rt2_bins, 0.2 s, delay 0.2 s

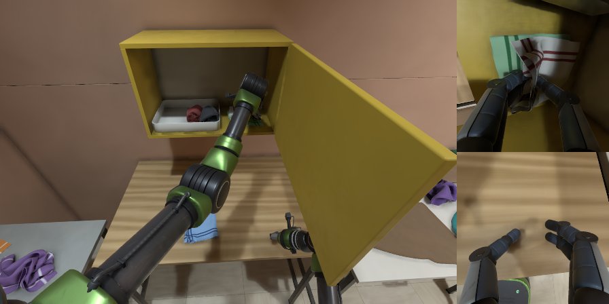R 555 -161 819, 61 0 -80, 18 -97 14, 39, tips 0 -29 146, 12 28 147, -12 27 147. L 879 37 1172, 40 7 -91, 90 15 41, 0, tips 0 8 147, 12 -7 148, -12 -8 148. Base. Head 7 39. Camera 120 10 1575, 77 10 -63, 13 -99 0

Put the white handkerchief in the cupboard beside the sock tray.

0 128 128 128 128 128 128 175 128 128 128 128 128 128 128 128 128 125 128 129 128 124 128 255 128 128 128 128 128 128 128 128 128 128 128 128 128 128
